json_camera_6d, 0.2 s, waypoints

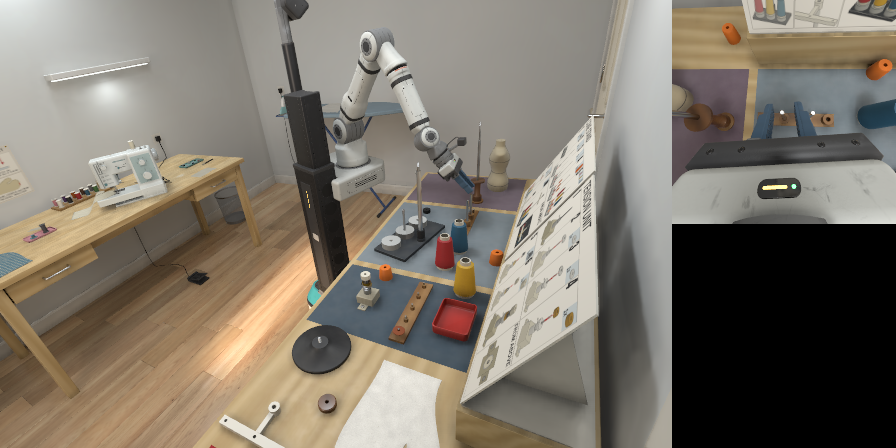R 461 -127 1249, 69 72 9, -42 49 -76, 29. Base. Camera 1493, -15 -86 -48
{"arm": {"position": [0.461, -0.127, 1.249], "rotation": [0.594, -0.489, -0.639, -0.415, 0.494, -0.764], "gripper": 0.029}, "base": [0.000, 0.000, 0.000]}

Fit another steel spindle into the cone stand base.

{"arm": {"position": [0.467, -0.126, 1.250], "rotation": [0.595, -0.490, -0.637, -0.415, 0.492, -0.766], "gripper": 0.029}, "base": [0.000, 0.000, 0.000]}
